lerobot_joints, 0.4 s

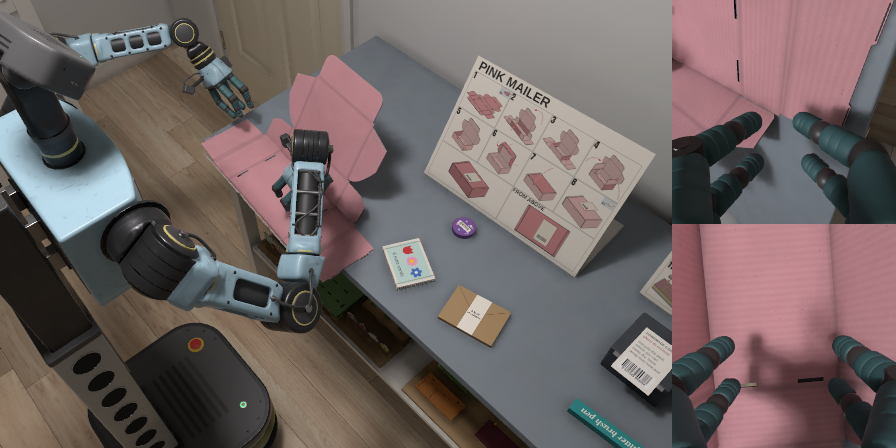R joints 32 22 -34 109 52 -104 56, 450 -69 875, 6 33 -94, 99 -13 2, 71, tips 19 -44 131, 19 44 131, -19 44 131, -19 -44 131. L joints 43 64 -50 94 102 -66 -67, 506 248 871, 16 -58 -80, -6 80 -60, 22, tips 19 14 131, 19 -24 131, -19 -24 131, -19 22 131. Torso joints 666. Base. Camera -56 -857 1981, 36 48 -80, 76 -65 -4
{"right_j1.pos": 32.1, "right_j2.pos": 21.9, "right_j3.pos": -33.7, "right_j4.pos": 109.1, "right_j5.pos": 51.6, "right_j6.pos": -103.6, "right_j7.pos": 56.5, "right_grip.pos": 64, "right_thumb_x.pos": 19.0, "right_thumb_y.pos": -43.8, "right_thumb_z.pos": 130.7, "right_index_x.pos": 18.6, "right_index_y.pos": 43.6, "right_index_z.pos": 131.3, "right_middle_x.pos": -18.6, "right_middle_y.pos": 43.7, "right_middle_z.pos": 131.1, "right_ring_x.pos": -18.6, "right_ring_y.pos": -43.6, "right_ring_z.pos": 131.0, "left_j1.pos": 43.4, "left_j2.pos": 63.8, "left_j3.pos": -49.5, "left_j4.pos": 94.2, "left_j5.pos": 102.0, "left_j6.pos": -66.2, "left_j7.pos": -67.3, "left_grip.pos": 19, "left_thumb_x.pos": 18.6, "left_thumb_y.pos": 13.9, "left_thumb_z.pos": 131.4, "left_index_x.pos": 18.6, "left_index_y.pos": -23.9, "left_index_z.pos": 131.2, "left_middle_x.pos": -18.6, "left_middle_y.pos": -23.9, "left_middle_z.pos": 131.4, "left_ring_x.pos": -18.6, "left_ring_y.pos": 22.1, "left_ring_z.pos": 131.3, "t1.pos": 665.8, "forward.pos": 0.0, "left.pos": 0.0, "turn_left.pos": 0.0}

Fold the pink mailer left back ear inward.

{"right_j1.pos": 49.3, "right_j2.pos": 14.9, "right_j3.pos": -58.9, "right_j4.pos": 91.9, "right_j5.pos": 49.8, "right_j6.pos": -105.2, "right_j7.pos": 63.1, "right_grip.pos": 64, "right_thumb_x.pos": 18.9, "right_thumb_y.pos": -44.0, "right_thumb_z.pos": 130.7, "right_index_x.pos": 18.6, "right_index_y.pos": 43.8, "right_index_z.pos": 131.2, "right_middle_x.pos": -18.6, "right_middle_y.pos": 44.1, "right_middle_z.pos": 131.1, "right_ring_x.pos": -18.6, "right_ring_y.pos": -44.0, "right_ring_z.pos": 131.0, "left_j1.pos": 51.9, "left_j2.pos": 42.0, "left_j3.pos": -48.2, "left_j4.pos": 54.6, "left_j5.pos": 111.5, "left_j6.pos": -75.3, "left_j7.pos": -85.1, "left_grip.pos": 9, "left_thumb_x.pos": 18.6, "left_thumb_y.pos": 10.3, "left_thumb_z.pos": 131.4, "left_index_x.pos": 18.6, "left_index_y.pos": -16.1, "left_index_z.pos": 131.2, "left_middle_x.pos": -18.6, "left_middle_y.pos": -14.6, "left_middle_z.pos": 131.4, "left_ring_x.pos": -18.6, "left_ring_y.pos": 14.4, "left_ring_z.pos": 131.3, "t1.pos": 665.0, "forward.pos": 0.0, "left.pos": -0.1, "turn_left.pos": 0.0}
